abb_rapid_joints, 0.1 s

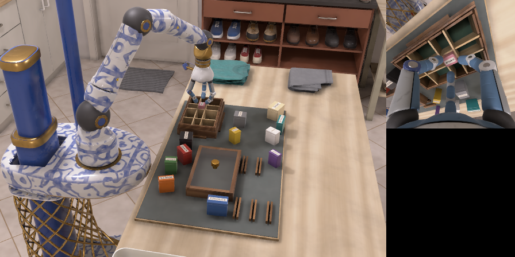R joints -52 30 2 93 -2 58 23, 357 388 95, 0 -2 -100, 86 51 -1, 35, tips 0 -25 146, 22 13 146, -22 13 146. Torso joints 495. Base. Camera 640 -1230 1038, -16 82 -55, 98 20 0
MoveAbsJ [-51.9,30.0,1.5,92.5,-1.7,58.5,23.4], vmax, fine, tool0;
g_MoveTo 34.7;
Set_thumb [0.0,-25.3,146.4];
Set_index [21.7,12.7,146.2];
Set_middle [-22.1,12.9,146.1];
Set_torso [495.4];
Set_base [0.0,0.0,0.0];

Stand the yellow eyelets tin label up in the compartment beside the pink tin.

MoveAbsJ [-49.6,28.3,2.1,91.3,-2.1,61.3,18.3], vmax, fine, tool0;
g_MoveTo 43.9;
Set_thumb [0.0,-30.3,146.4];
Set_index [26.8,15.7,146.2];
Set_middle [-26.1,14.9,146.1];
Set_base [0.0,0.2,0.0];
